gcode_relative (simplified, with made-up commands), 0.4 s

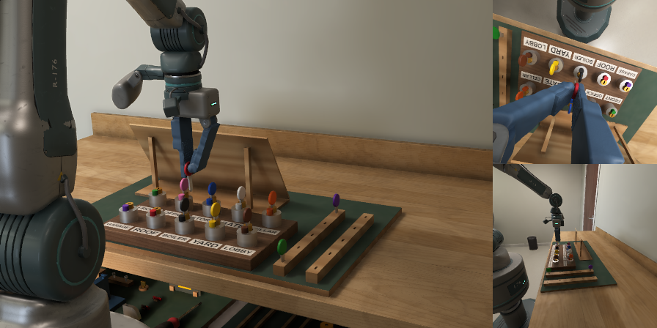R 392 188 149, 0 0 -100, -34 94 0, 4. Camera -228 -723 498, 61 74 -30, 76 -65 -5

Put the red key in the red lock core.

G91 G1 X-27.0 Y61.5 Z-23.5 A0.3 B0.1 C0.0 S0.0
